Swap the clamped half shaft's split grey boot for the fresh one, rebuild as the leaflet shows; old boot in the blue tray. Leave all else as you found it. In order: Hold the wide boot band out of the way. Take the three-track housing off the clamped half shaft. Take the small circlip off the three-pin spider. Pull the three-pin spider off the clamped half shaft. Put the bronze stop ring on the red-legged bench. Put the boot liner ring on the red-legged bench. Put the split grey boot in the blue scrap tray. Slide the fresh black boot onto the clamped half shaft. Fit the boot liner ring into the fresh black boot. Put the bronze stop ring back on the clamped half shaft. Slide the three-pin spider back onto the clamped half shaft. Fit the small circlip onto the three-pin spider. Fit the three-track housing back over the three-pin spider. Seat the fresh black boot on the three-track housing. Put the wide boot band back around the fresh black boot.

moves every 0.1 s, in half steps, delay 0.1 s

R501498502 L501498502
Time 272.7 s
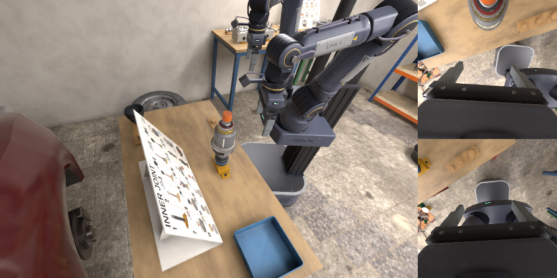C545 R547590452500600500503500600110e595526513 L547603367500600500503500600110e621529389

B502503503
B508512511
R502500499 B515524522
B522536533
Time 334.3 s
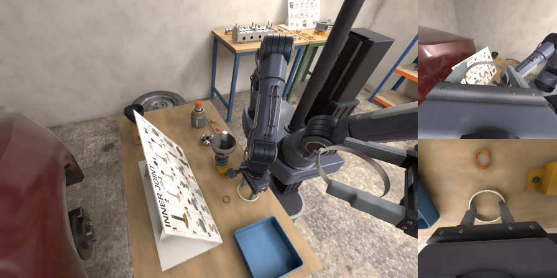C545 R541663336500600500464500593050e552554396 L548554288422518559560500580092e638547318

hold
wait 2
R501478502
R501454502
R501426502
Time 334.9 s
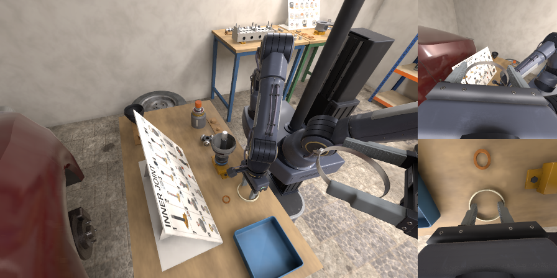C545 R541662336500600500464500593047e552554396 L548554288422517559560500580092e638547318

R501406502
R496394506
R493392512499500503540
R485402519494500514540
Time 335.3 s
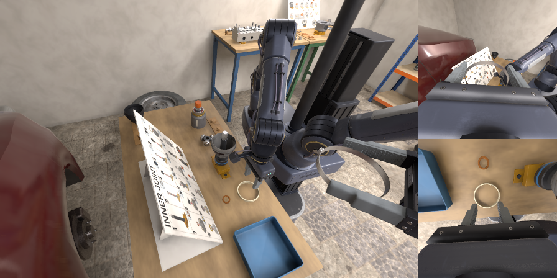C545 R541641337500600500464500593047e553546404 L548554288422517560560500580092e637547318

R477416522491500527540
R468428526488500535540
R464430531486500536540
R461430534486500536540
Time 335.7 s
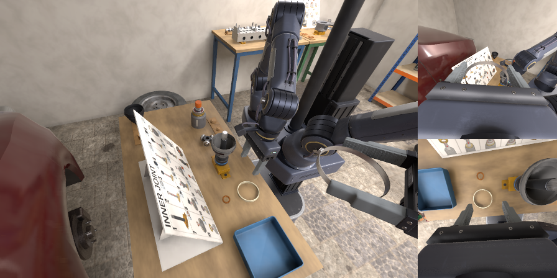C545 R535624341481598492464500593075e560537415 L548554288422517560560500580092e637548318

R460432537486500536500
R458438542488500535500
R454448551490500529500
R446464568494500519500
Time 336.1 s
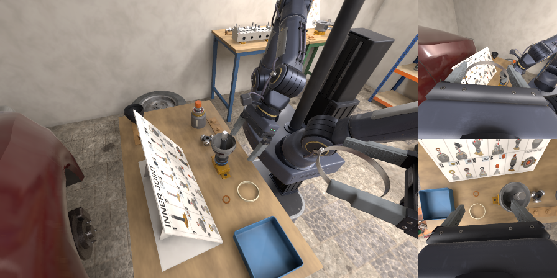C545 R527611349458589484464500593108e568530428 L548554288422517560561500580092e637548318

R442482582
R451518573
R466550550
R486570522
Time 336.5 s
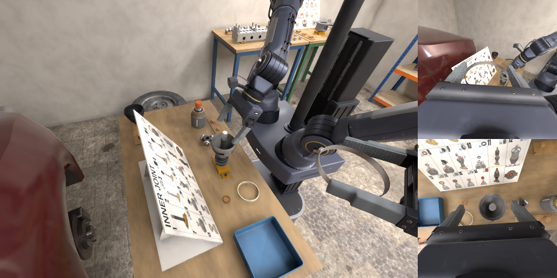C545 R516611363454587482464500593108e566526441 L548554288422518560560500580092e637548318

R495572509
R500556504
R502538504500500500464
R501518502
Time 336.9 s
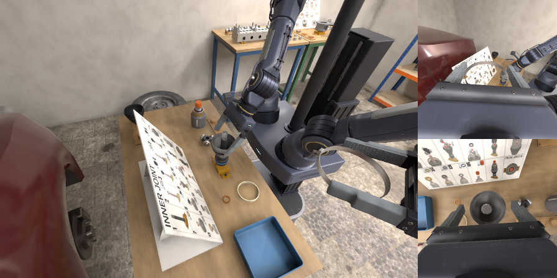C545 R515624365453587482464500593108e566528436 L548554288422517559560500580092e637548318

R501508502
hold
hold
hold
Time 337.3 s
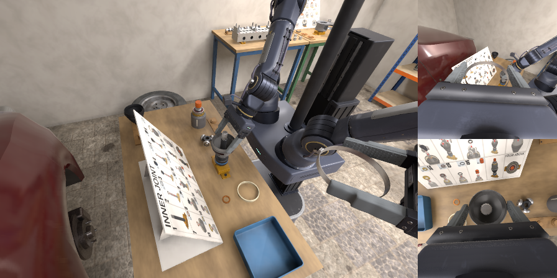C545 R515625365454587482464500593089e566528434 L548554288422517559560500580092e638548318

hold
hold
hold
R501500502
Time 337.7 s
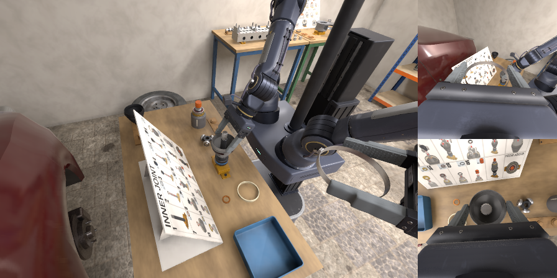C545 R515625365453587482464500593086e566528434 L548554288422517559560500580092e637548318

hold
hold
R501484502
R501466502
R501442502
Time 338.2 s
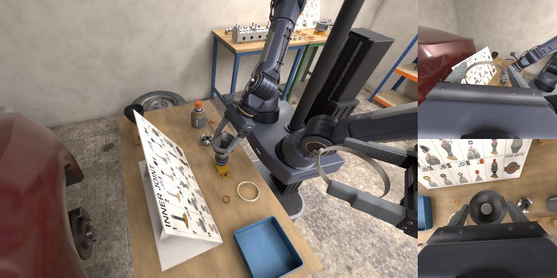C545 R515624365453587482464500593088e566528435 L548554288422517559560500580092e637548318

R501424502
R501410502
R501402502
R501398502
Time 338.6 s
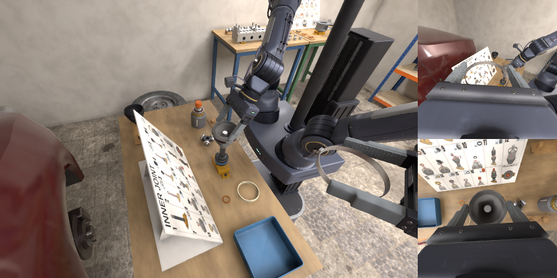C545 R515610365454587482464500593088e566526443 L548554288422517560560500580092e637548318

R502398499
R505412488498496501500
R510428475498488501500
R518460454501478502500
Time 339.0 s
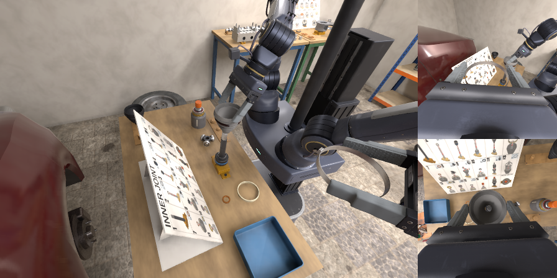C545 R516588363454587481462501593088e565525449 L548554288422517559560500580092e637548318

R525488432500468500500
R529504422500462500500
R530506421498460501500
R531508423498462501500
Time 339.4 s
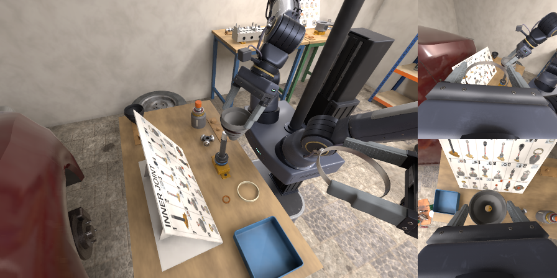C545 R521586349459587471442500581088e564526443 L548554288421517559560500580092e638548318

R533510422498462501500
R532514424500460500500
R531520427500462500500e487516451
R532534420499464498500e488522439
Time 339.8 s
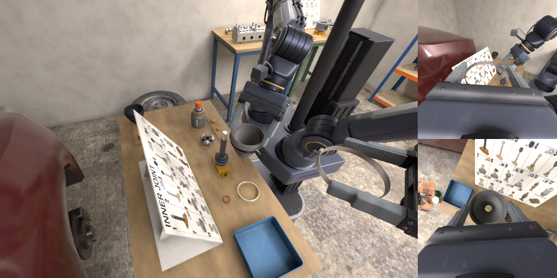C545 R527589333469587461422499562088e561529434 L548554288421518559560500580092e638548318

R535546416497470499500e489528432
R535558416498472501500
R535566416498470501500
R534568419500470500500
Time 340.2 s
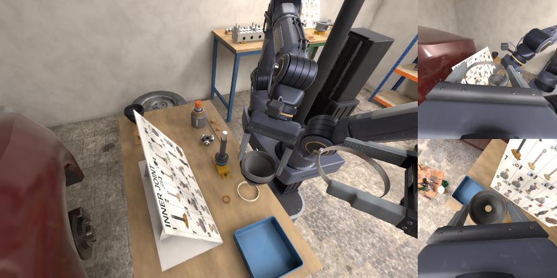C545 R534599315478587455410500543088e558534420 L548554288421518559560500580092e638547318

R533568422500472500500
R534570419498472501500
R533570422497472499500
R532566424499474498500
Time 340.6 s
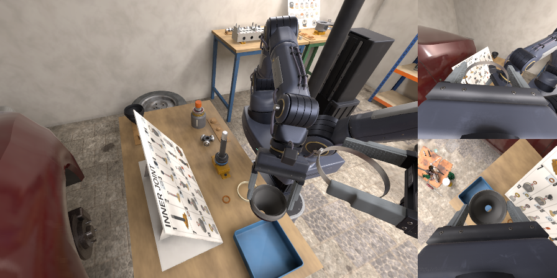C545 R541614298488587452403500524088e555545405 L548554288421518559560500580092e638547318

R528558433500478500500
R522544449498482501500
R515532466498486501500
R508514485
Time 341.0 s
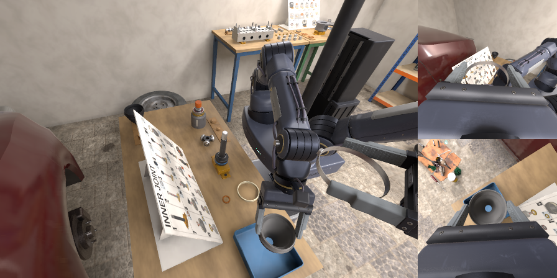C545 R546625286495587451401500510088e553559392 L548554288421518559560500580092e638547318

hold
hold
hold
R499516507
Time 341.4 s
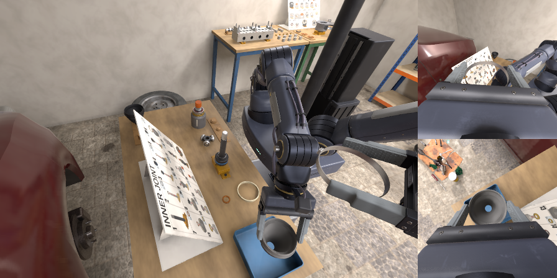C545 R547627284496587450400500507088e552561390 L548554288422518559560500580092e638547318

R501536511
R500554509
R503558505
R502550504
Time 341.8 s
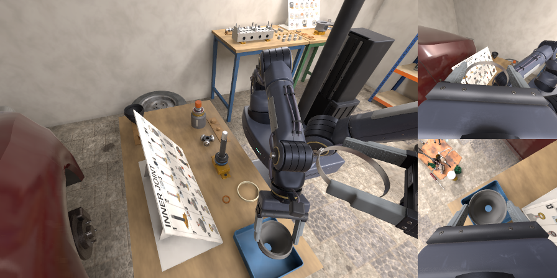C545 R547635285496587450400500507088e552562390 L548554288422518559560500580092e638547318

R502536504500500500520
R499516503
R501506502
hold
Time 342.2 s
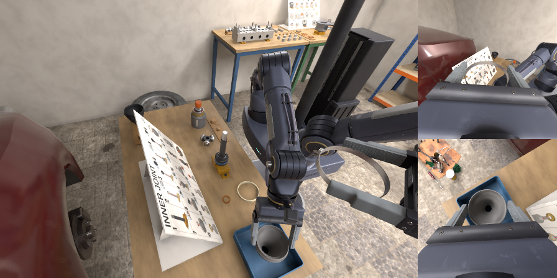C545 R547642285496587450400500507099e552565388 L548554288422517559560500580092e638547318

hold
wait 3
R502478504
R500454504
R497424512
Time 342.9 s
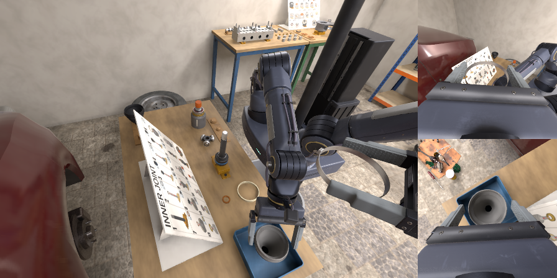C545 R547641285496587450400500507108e552565388 L548554288422517559560500580092e638547318

R492412524
R482406546
R476410565
R471418578
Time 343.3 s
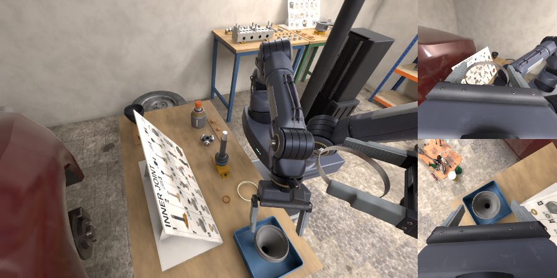C545 R545624289496587450400500507108e551556395 L548554288422517560560500580092e638547318

R470428584500502500500
R466440590500512500500
R465454593500526500500
R461466599500536500500
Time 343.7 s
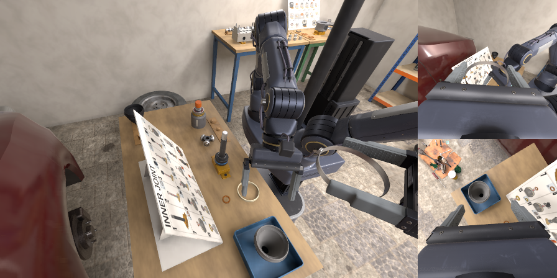C545 R540610303496586450400500508108e548542412 L548554288422517560561500580092e638547318

R462478601502538499500
R459482604502538499500
R461484603502538499500
R462484605501540502500
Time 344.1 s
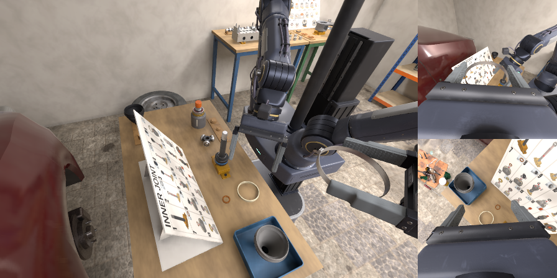C545 R530604326482586453407500536108e553532429 L548554288422517560561500580092e638547318

R460484606501540502500
R458486605500540500500
R453488601502538499500
R446492595502536499500
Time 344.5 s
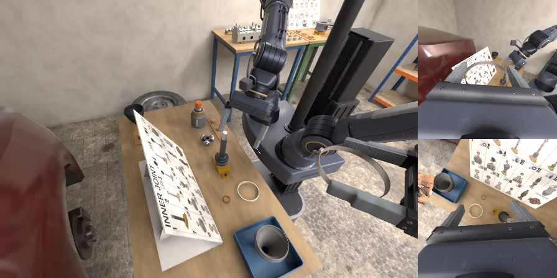C545 R522600348470586459420500560108e558526444 L548554288422517560561500580092e638548318

R437496591500530500500
R427502584500518500500
R420504579
R412508571
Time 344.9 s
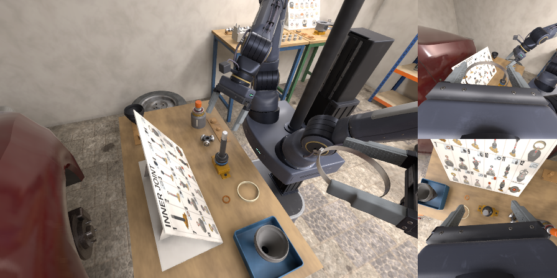C545 R509600366463586466434501575108e559525456 L548554288422517560560500580092e638548318

R405510566
R402514563
R405512560
R404512562
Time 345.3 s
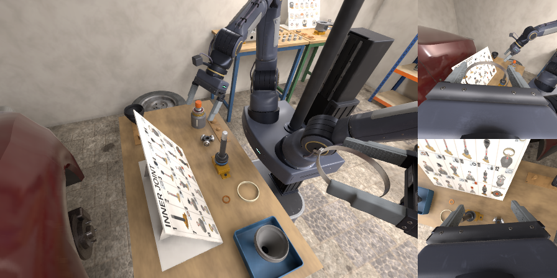C545 R493602378463587467434501575108e554526461 L548554288422517559560500580092e638548318

R404514562
R405514562
R404514562
R405516560
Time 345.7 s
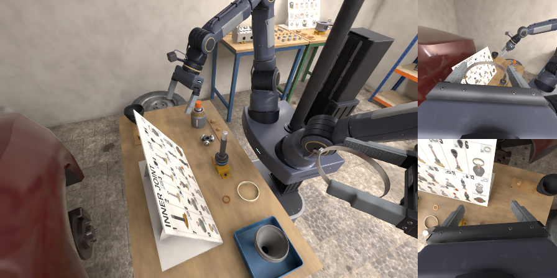C545 R470605392463587467434501575108e547528462 L548554288422517559560500580092e638548318

R405520562501502502500
R405526562501510502500
R408530562500520500500
R406534563500532500500
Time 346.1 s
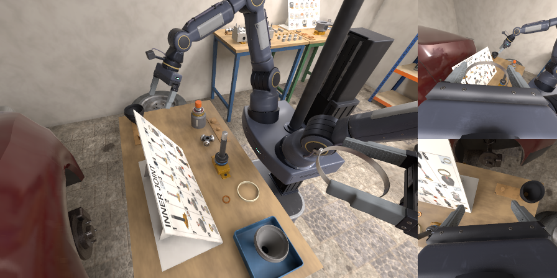C545 R453609403462587467435500576108e536532461 L548554288422518559560500580092e638548318

R410538562501536502500
R412542561499538503500
R413544563498540501500
R416544561500538500500
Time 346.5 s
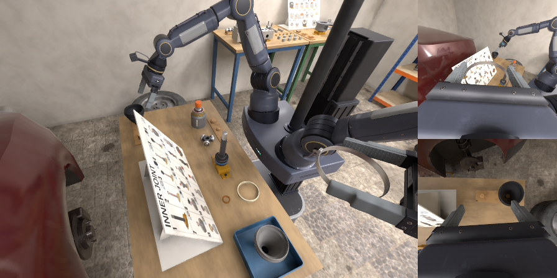C545 R431618417455587478456500590108e526538456 L548554288421518559560500580092e638548318

R424540555501534502500
R443530543501526502500
R461518530501518502500
R481508516499510503500
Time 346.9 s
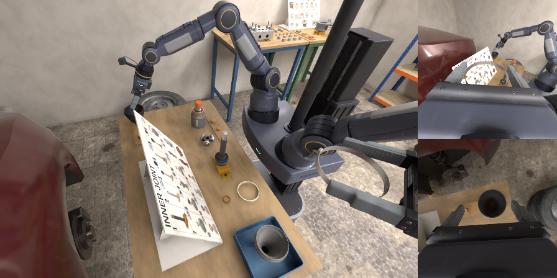C545 R417626427452587489477500597108e515546450 L548554288422518559560500580092e638548318

hold
R503500501500500500500
R503498501
hold
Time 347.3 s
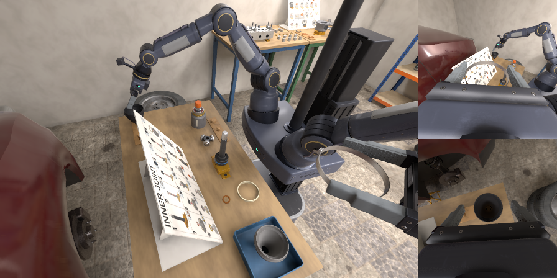C545 R413627430450586491483500599108e513547450 L548554288422518559560500580092e638548318

R501502502
R500516500
R498534501
R498548501e485518487
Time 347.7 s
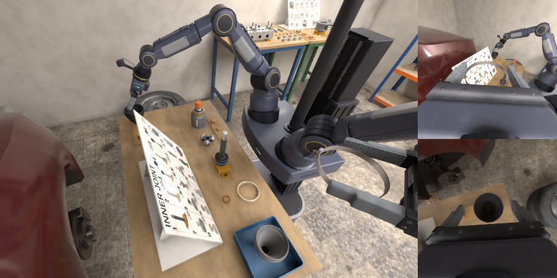C545 R413630430451587491483500598108e513548449 L548554288422517559560500580092e638548318

R499552503
R503544501
R504532503500500500462
R503516501
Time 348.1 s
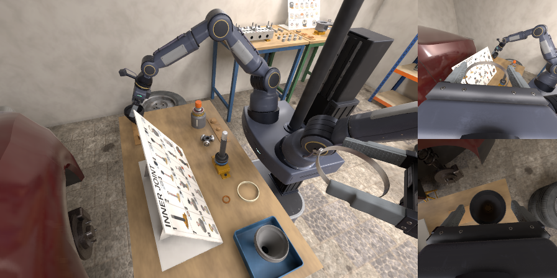C545 R413639430451587492483500599108e510551447 L548554288422518559560500580092e638548318

R501506502
hold
hold
hold
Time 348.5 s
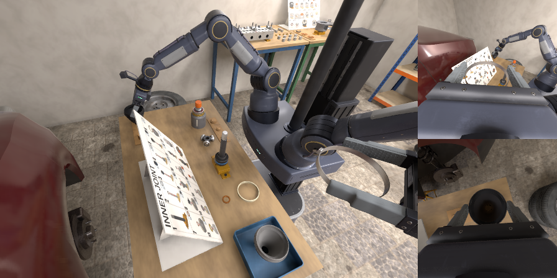C545 R413641430451587492483500599086e509552447 L548554288422518559560500580092e638548318

hold
hold
hold
hold
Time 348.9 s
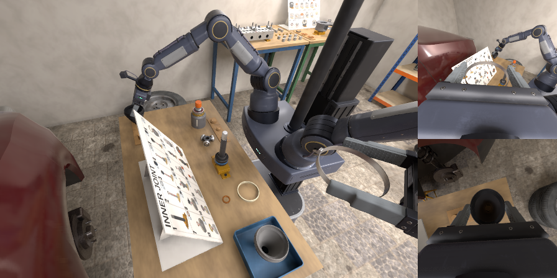C545 R413641430451587492483500598079e509552447 L548554288422518559560500580092e638548318

R500500500
R502500499
hold
hold
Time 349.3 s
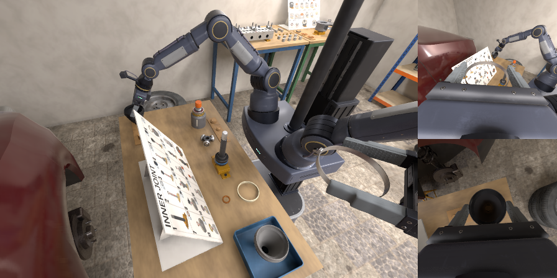C545 R413641430451587492483500599085e509552447 L548554288422518559560500580092e638548318

hold
hold
R502482499
R502462499
R501430502
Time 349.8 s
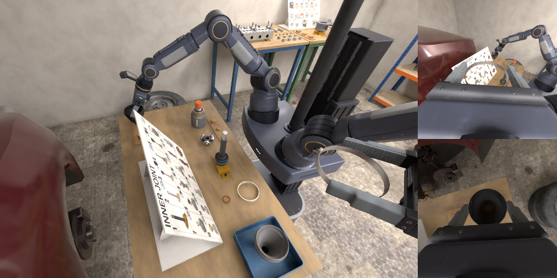C545 R413641430451587492483499599087e509552447 L548554288422518559560500580092e638548318

R506414499
R525404488
R548412475
R568426461
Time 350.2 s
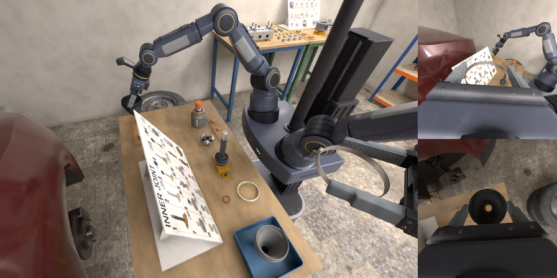C545 R415624428451587491483500598088e515546448 L548554288422518559560500580092e638548318

R580440454
R586448449
R588450448
R588450448
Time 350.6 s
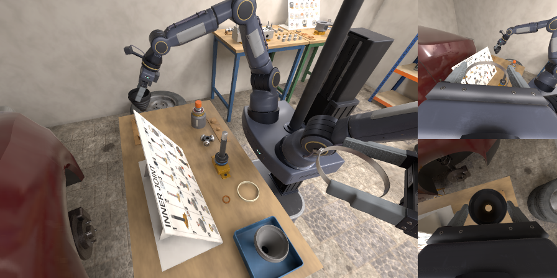C545 R430611419451587491483500598088e530536447 L548554288422517560560500580092e638548318

R586450449
R588450448
R588454448
R590458447500498500500
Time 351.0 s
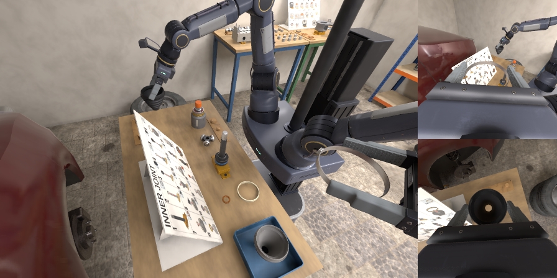C545 R448601408451587491483500598088e544530448 L548554288422517560560500580092e638548318

R593462444500494500500
R594466446500490500500
R595468443500486500500
R596472442499484498500
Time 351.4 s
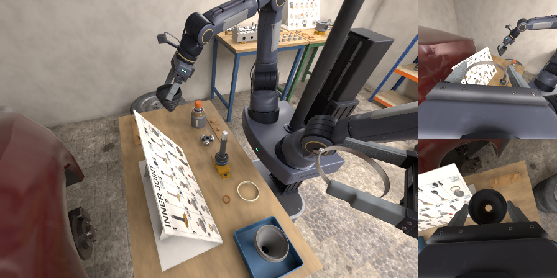C545 R464594397451586490480500598088e555526451 L548554288422517560560500580092e637548318

R595474443499486498500e536494509
R598478441500486500500
R596482442500486500500
R595490440500490500500
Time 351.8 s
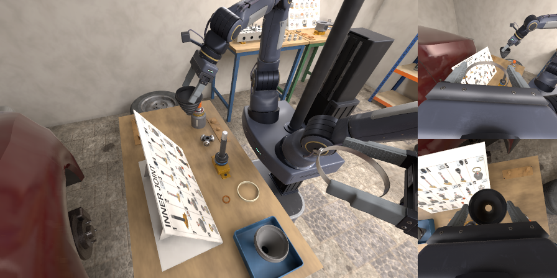C545 R484588385452587485471500596088e562525453 L548554288422517560560500580092e637548318

R593500444500494500500
R593510444
R585512450
R564510462
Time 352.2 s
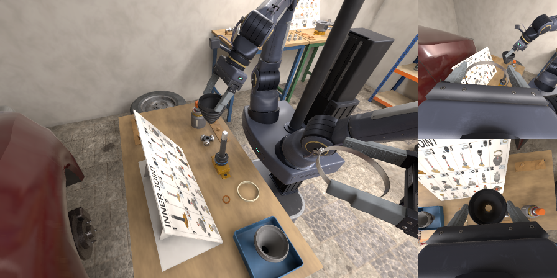C545 R506588371453586483464499593088e568525451 L548554288422517559560500580092e637548318

R543506475
R522504490
hold
R501498502
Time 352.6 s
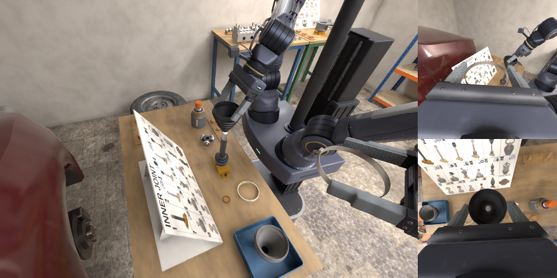C545 R515590365453587483464499593088e571525447 L548554288422517559560500580092e638548318

hold
R499500503
R501508502
R501516502
R502520504
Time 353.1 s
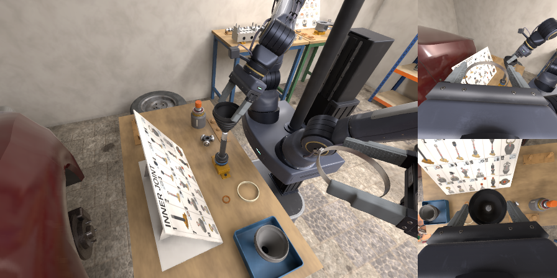C545 R515590365453587482464500593088e571525447 L548554288422517559560500580092e637548318

R502524504
R501538502
R501556502
R501574502
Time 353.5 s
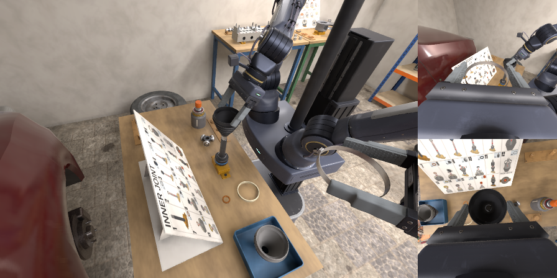C545 R516595365453587482464500593088e571525446 L548554288422517559560500580092e637548318

R501584502
R501588502497500499500e510508457
R501582502
R501562502
